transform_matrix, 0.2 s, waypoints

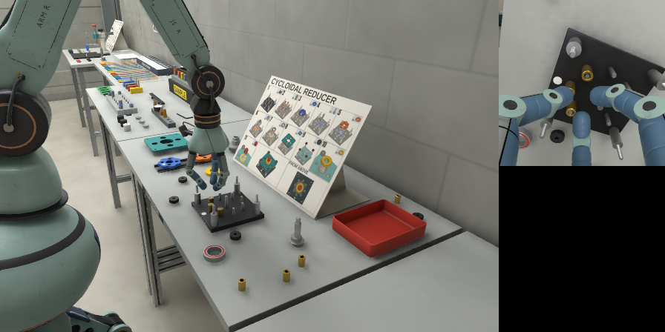R 318 -123 884, 0 0 -100, 91 -41 0, 20, tips 0 -18 146, 15 9 146, -16 9 146. Base. Camera -169 -784 1305, 62 66 -42, 73 -68 0
matrix: 0.411 0.912 0.002 0.318 0.912 -0.411 -0.002 -0.123 -0.001 0.002 -1.000 0.884; gripper: 0.020; thumb: 0.000 -0.018 0.146; index: 0.015 0.009 0.146; middle: -0.016 0.009 0.146
base: 0.000 0.000 0.000

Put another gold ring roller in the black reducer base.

matrix: 0.404 0.915 -0.001 0.296 0.915 -0.404 -0.002 -0.165 -0.002 0.000 -1.000 0.898; gripper: 0.023; thumb: 0.000 -0.019 0.146; index: 0.017 0.010 0.146; middle: -0.017 0.010 0.146
